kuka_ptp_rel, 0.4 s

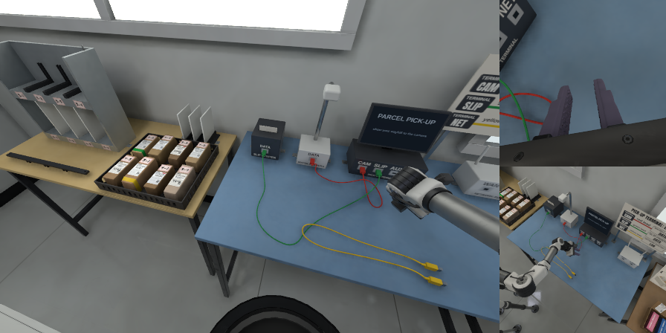R joints 80 105 -109 106 -125 62 92, 756 -353 95, 43 -49 -76, -76 -65 -1, 28. Torso joints 630. Base. Camera 249 24 626, 69 21 -69, 29 -96 0

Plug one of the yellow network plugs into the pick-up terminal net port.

PTP_REL {A1 1.89, A2 -0.07, A3 -0.21, A4 3.38, A5 0.19, A6 11.10, A7 13.80}
